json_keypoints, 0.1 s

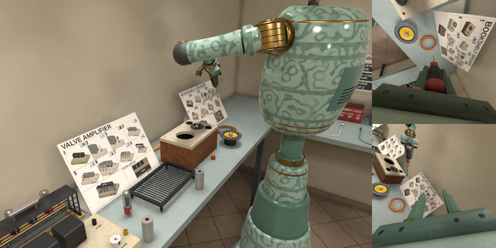R 409 -390 478, 62 77 -16, 53 -26 81, 42. L 476 40 376, 24 -51 -82, 93 -12 35, 29. Base. Camera -531 1053 735, 71 -58 -40, -63 -78 0
{"right": {"points": [335.4, -482.6, 497.2, 392.9, -382.0, 453.1, 426.0, -398.1, 503.3]}, "left": {"points": [446.5, 101.7, 474.7, 498.2, 37.0, 384.5, 452.9, 42.8, 367.5]}, "base": [0.0, 0.0, 0.000]}

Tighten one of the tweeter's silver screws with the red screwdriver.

{"right": {"points": [335.4, -482.6, 497.4, 392.8, -382.0, 453.3, 425.9, -398.1, 503.4]}, "left": {"points": [447.8, 116.5, 474.3, 482.7, 66.8, 370.3, 463.0, 61.6, 368.2]}}
